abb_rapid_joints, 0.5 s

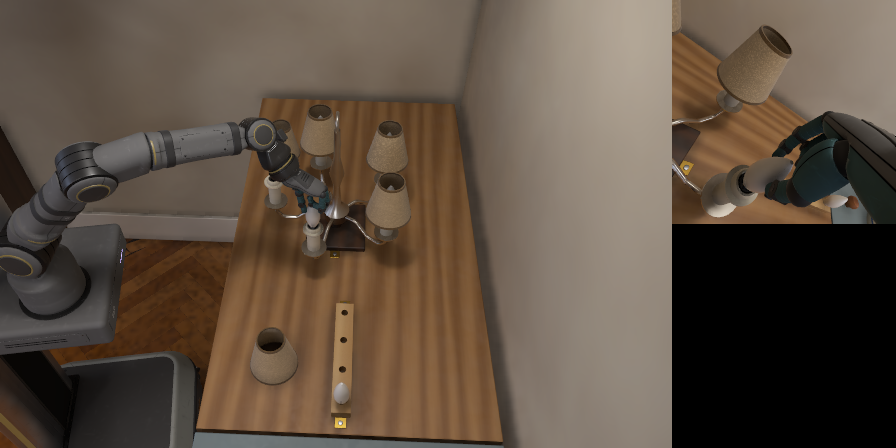R joints 12 36 35 72 127 -57 -116, 631 47 231, 1 2 -100, 87 -49 0, 11, tips 7 22 105, 18 54 105, 5 38 59. Torso joints 494. Base. Camera 563 -802 1165, 9 65 -76, 99 -13 1
MoveAbsJ [12.3,36.1,35.0,71.7,126.9,-56.6,-115.7], vmax, fine, tool0;
g_MoveTo 11.2;
Set_thumb [6.6,22.2,104.7];
Set_index [17.6,54.3,104.8];
Set_middle [5.5,37.8,58.7];
Set_torso [494.4];
Set_base [0.0,0.0,0.0];

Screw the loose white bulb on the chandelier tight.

MoveAbsJ [12.2,36.1,35.0,71.6,126.9,-56.7,-115.7], vmax, fine, tool0;
g_MoveTo 18.8;
Set_thumb [11.8,17.5,105.0];
Set_index [12.1,60.2,105.0];
Set_middle [5.4,37.7,58.8];
Set_base [-0.1,-0.1,0.0];
